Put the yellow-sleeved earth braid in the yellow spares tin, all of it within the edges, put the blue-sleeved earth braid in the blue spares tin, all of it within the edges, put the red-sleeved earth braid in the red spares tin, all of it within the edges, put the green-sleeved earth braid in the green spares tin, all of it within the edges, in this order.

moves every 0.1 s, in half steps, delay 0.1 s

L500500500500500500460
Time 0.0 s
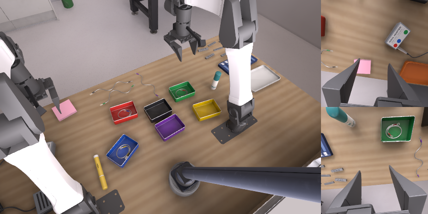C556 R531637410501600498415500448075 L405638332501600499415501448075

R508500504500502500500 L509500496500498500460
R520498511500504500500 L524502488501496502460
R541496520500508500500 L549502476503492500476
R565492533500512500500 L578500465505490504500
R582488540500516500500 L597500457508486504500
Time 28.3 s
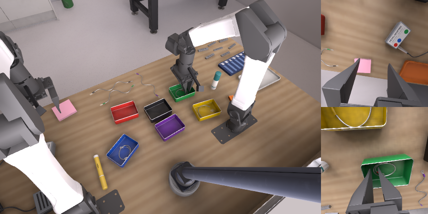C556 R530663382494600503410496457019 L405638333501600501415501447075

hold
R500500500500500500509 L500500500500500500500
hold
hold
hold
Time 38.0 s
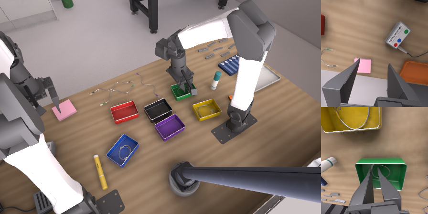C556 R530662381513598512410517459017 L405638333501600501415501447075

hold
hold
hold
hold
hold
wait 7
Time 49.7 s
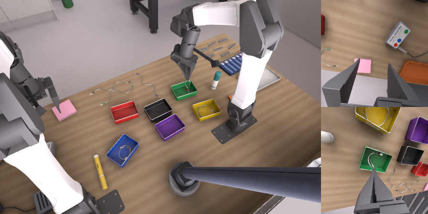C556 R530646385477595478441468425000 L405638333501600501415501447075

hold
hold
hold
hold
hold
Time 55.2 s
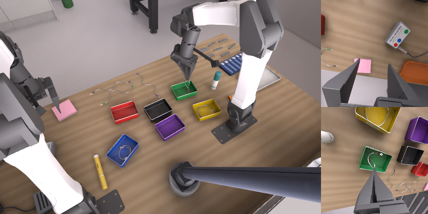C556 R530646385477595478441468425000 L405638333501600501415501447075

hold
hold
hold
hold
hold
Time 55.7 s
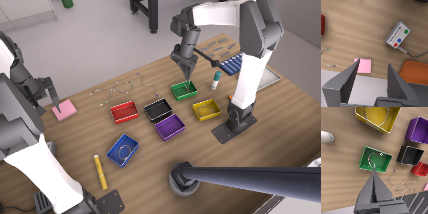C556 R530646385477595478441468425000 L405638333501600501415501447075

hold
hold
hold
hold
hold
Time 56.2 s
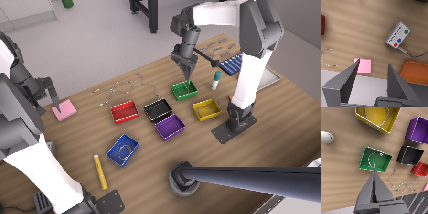C556 R530646385477595478441468425000 L405638333501600501415501447075

hold
hold
hold
hold
hold
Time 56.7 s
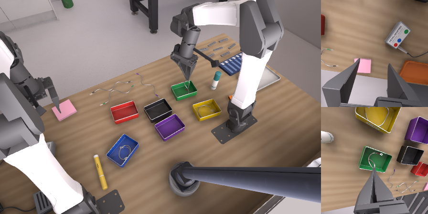C556 R530646385477595478441468425000 L405638333501600501415501447075

hold
hold
hold
hold
hold
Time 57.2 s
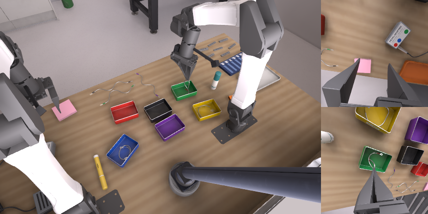C556 R530646385477595478441468425000 L405638333501600501415501447075

hold
hold
hold
hold
hold
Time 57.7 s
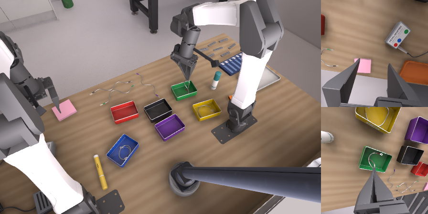C556 R530646385477595478441468425000 L405638333501600501415501447075

hold
hold
hold
hold
hold
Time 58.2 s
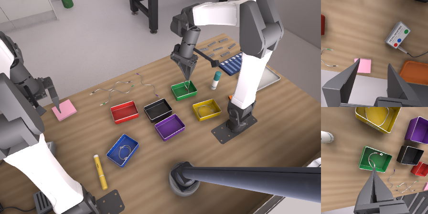C556 R530646385477595478441468425000 L405638333501600501415501447075

hold
L518502505502498499460
L539502510504496495460
L570500517507494493460
L596496526511492492462
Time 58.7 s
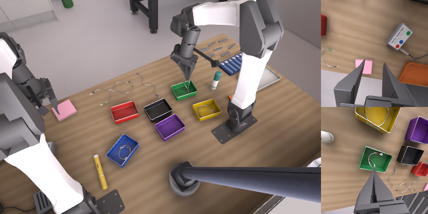C556 R530646385477595478441468425000 L408639334502600501416503446038

L617496531513490491500
L622496532515488490500
L624498530515488490500
L621500530514488488500
L621500530514488488500
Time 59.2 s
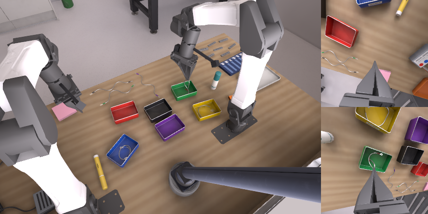C556 R530646385477595478441468425000 L435639341510599511421515440000

L621500530514488488500
L623498529515490487500
L624496530515490487500
L622496532514490488500
L622498532514488488500
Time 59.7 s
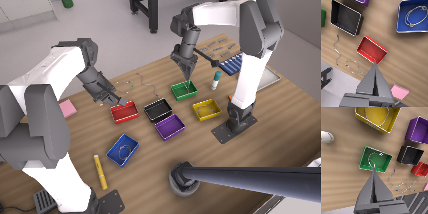C556 R530646385477595478441468425000 L465640349518596523430529435000

L620500528514488488500
L621504530514490488500
L622506532511490488500
L621512533509490489500
L621512537509488489500
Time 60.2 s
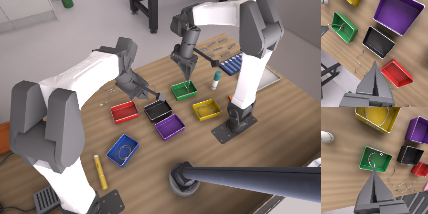C556 R530646385477595478441468425000 L495639357526590536440544433000

L617508542512490489500
L602510548509492491500
L584516554508496494500
L570526558505498497500
L554534560
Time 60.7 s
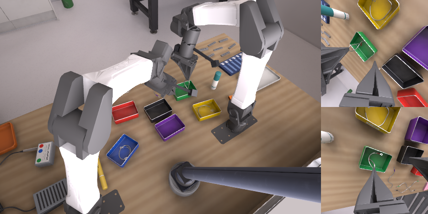C556 R530646385477595478441468425000 L520642366529585544448553433000

L543534555
L530528540
L518520522
hold
hold
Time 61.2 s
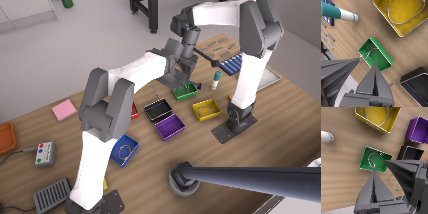C556 R530646385477595478441468425000 L529647378530584546449555434000

hold
hold
hold
hold
hold
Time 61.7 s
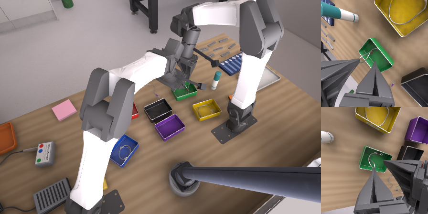C556 R530646385477595478441468425000 L529647378530584546449555434000

hold
hold
hold
hold
hold
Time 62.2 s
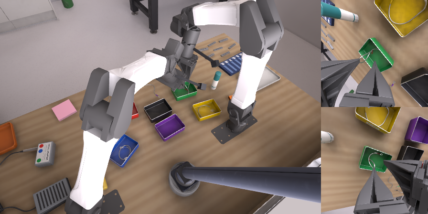C556 R530646385477595478441468425000 L529647378530584546449555434000

hold
hold
hold
hold
hold
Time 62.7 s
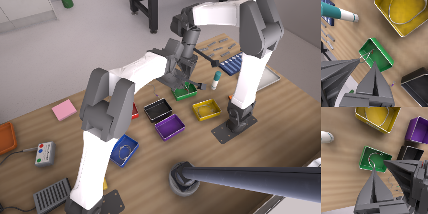C556 R530646385477595478441468425000 L529647378530584546449555434000

hold
hold
hold
hold
hold
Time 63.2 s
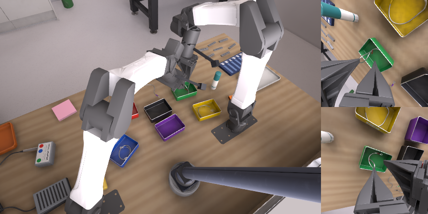C556 R530646385477595478441468425000 L529647378530584546449555434000

hold
hold
hold
hold
L504522509
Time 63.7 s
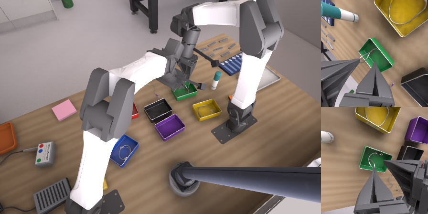C556 R530646385477595478441468425000 L529647378530584546449555434000

L508536519
L512544524
L512544524
L512536521
L510532515
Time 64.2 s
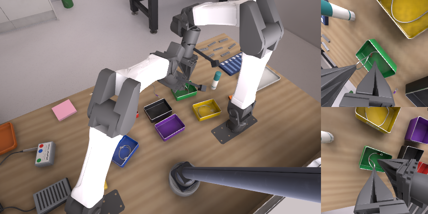C556 R530646385477595478441468425000 L531655381530585544449553433000

L503530508498498501500
L497532502495498503500
L495536493493498505500
L493540490492500506500
L484550484
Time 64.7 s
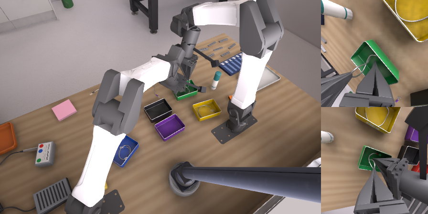C556 R530646385477595478441468425000 L532658383530584545449554433000

L490546482490500510500
hold
hold
hold
hold
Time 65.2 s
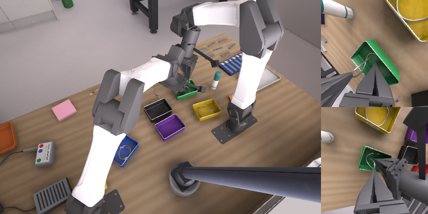C556 R530646385477595478441468425000 L532658383530584545449554433000

hold
hold
hold
hold
hold
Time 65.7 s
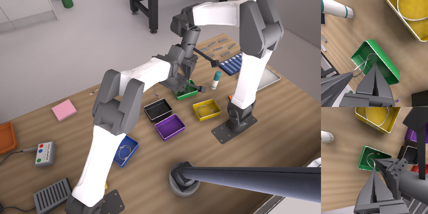C556 R530646385477595478441468425000 L532658383530584545449554433000

hold
hold
hold
hold
hold
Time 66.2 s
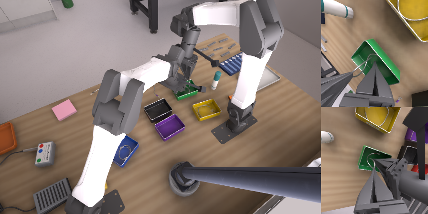C556 R530646385477595478441468425000 L532658383530584545450554433000

hold
L486548480
hold
hold
hold
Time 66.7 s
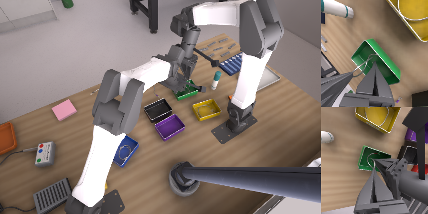C556 R530646385477595478441468425000 L532658383530584545450554433000

L483560475484500511500
L482562474
hold
L483562473485502513500
hold
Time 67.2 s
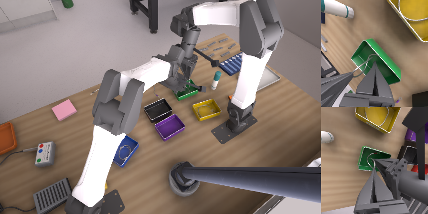C556 R530646385477595478441468425000 L532658383530584545450554432000

hold
hold
L481562472
hold
hold
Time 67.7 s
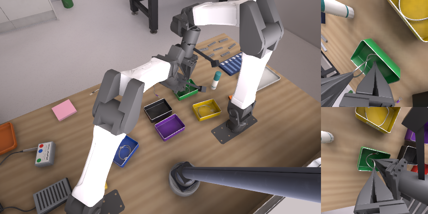C556 R530646385477595478441468425000 L532658384530584546450554433000

R500500500500500500500 L498504497498500501510
L502500499500500500505
L500502500500500500500
hold
L501504494
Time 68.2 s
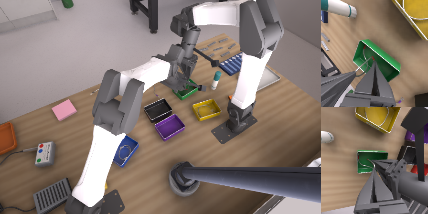C556 R530646385477595478441468425000 L532657385530583547451556433000

hold
hold
hold
hold
hold
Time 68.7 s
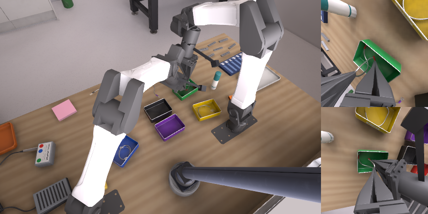C556 R530646385477595478441468425000 L532657385530583547451556433000

hold
hold
hold
R506494508
R511486516 L499506496
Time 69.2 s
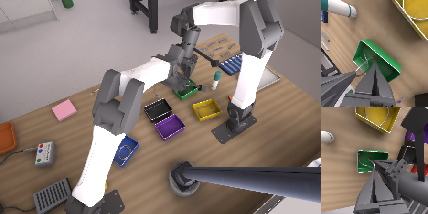C556 R530646385477595478441468425000 L532657385530583547451556433000

R512476521 L498512494
R512470521 L498520494
R510466515 L495530489
R510466510 L493538483
R507472507 L490538478
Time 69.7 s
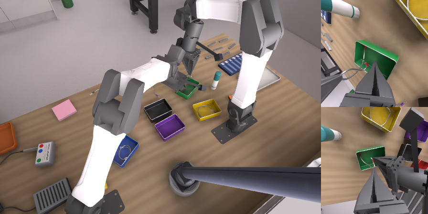C556 R532641389477595478441469425000 L533657386532581550452559435000

R505480507
R503490505
hold
hold
hold
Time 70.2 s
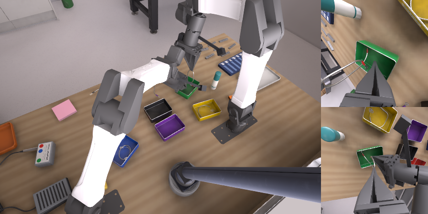C556 R533636389477595478441468426000 L534657387533579551453561436000

hold
hold
hold
hold
hold
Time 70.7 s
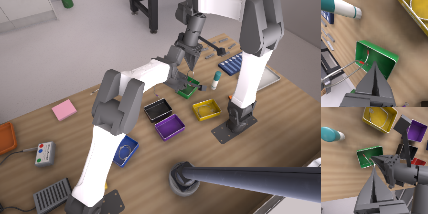C556 R533636389477595478441468426000 L534657387533579551453561436000

hold
hold
hold
hold
hold
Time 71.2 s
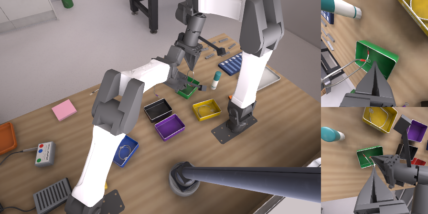C556 R533636389477595478441468426000 L534657387533579551453561436000

hold
hold
hold
hold
hold
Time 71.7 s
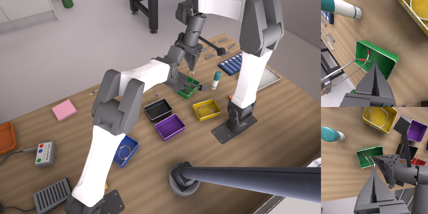C556 R533636389477595478441468426000 L534657387533579551453561436000

hold
hold
hold
hold
hold
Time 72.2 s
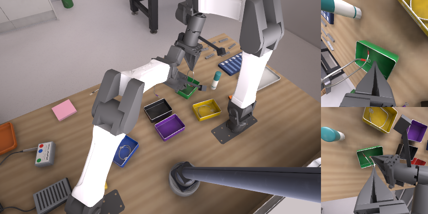C556 R533636389477595478441468426000 L534657387533579551453561436000

R501494504 L487528482490500507500
R501484504 L491512487493500505500
R503470505503500500500 L499486496502500499500
R506460505504500502500 L506458508508498494500
R508448504510500508500 L512436511511500492500
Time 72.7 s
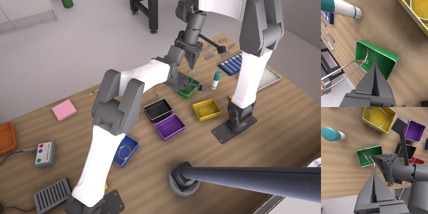C556 R533633390477595478441468426000 L534656387533579552453562437000

R508438504515500511500 L517426510513500491500
R507436503519500513500 L520434493507504495500
R504442502518500515500 L523450474497508500500
R503456500514500512500 L520464466494510502500
R503468500509500509500 L516470467494508502500
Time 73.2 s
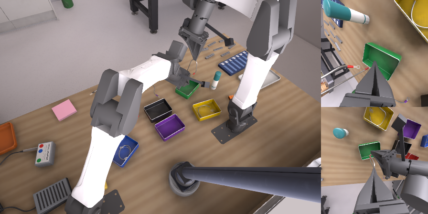C556 R535621390469594489444472422000 L537649385536578551452562438000

L510476479
hold
R500490500
hold
hold
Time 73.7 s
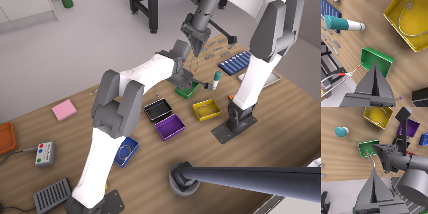C556 R535619391468594490444473422000 L538648381535581548450559437000

hold
hold
hold
hold
hold
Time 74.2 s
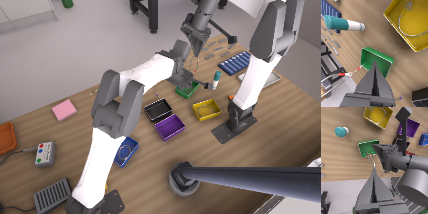C556 R535619391468594491444473422000 L538648381535581548450559437000

hold
hold
hold
hold
hold
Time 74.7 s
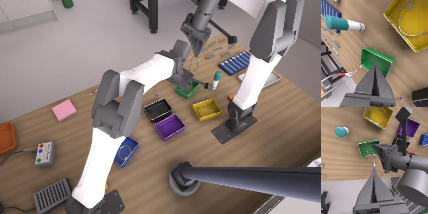C556 R535619391468594491444473422000 L538648381535581548450559437000

hold
hold
hold
hold
L499492496500502500500
